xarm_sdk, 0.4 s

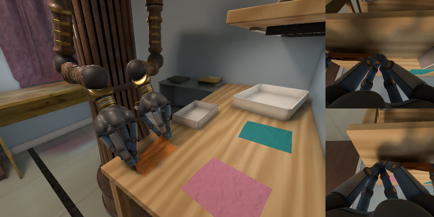R 486 -331 842, 50 -1 -87, 60 72 34, 0, tips 0 -8 183, 13 -4 181, 1 9 183, -11 1 183. L 481 -152 843, 50 0 -87, -63 69 -36, 1, tips 0 8 183, 11 1 184, -2 -13 183, -10 -1 184. Base. Camera 825 -540 1178, -62 68 -40, 75 66 -4
right.set_servo_cartesian([485.7, -330.5, 841.6, 158.6, 21.2, 132.0])
right.set_gripper_position(0)
right.move_thumb(0.0, -8.2, 182.6)
right.move_index(13.4, -4.2, 181.2)
right.move_middle(0.7, 9.1, 183.4)
right.move_ring(-11.0, 0.7, 182.9)
left.set_servo_cartesian([480.9, -152.3, 842.6, -157.4, 20.3, -129.6])
left.set_gripper_position(5)
left.move_thumb(0.0, 8.1, 182.8)
left.move_index(11.5, 0.6, 183.8)
left.move_middle(-1.9, -12.5, 182.8)
left.move_ring(-9.8, -1.1, 183.6)
base.move(0.0, 0.0, 0.0)

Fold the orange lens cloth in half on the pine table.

right.set_servo_cartesian([460.8, -332.0, 832.2, 155.1, 24.0, 130.7])
right.move_thumb(0.0, 12.0, 172.3)
right.move_index(-10.5, 0.2, 167.1)
right.move_middle(0.4, -17.0, 168.8)
right.move_ring(14.8, 0.3, 166.9)
left.set_servo_cartesian([456.1, -152.8, 833.3, -153.9, 23.1, -128.8])
left.set_gripper_position(1)
left.move_thumb(0.0, -13.0, 171.7)
left.move_index(-16.4, 0.2, 167.9)
left.move_middle(-0.2, 13.9, 166.5)
left.move_ring(18.6, -0.3, 168.3)
base.move(0.1, -0.1, 0.0)
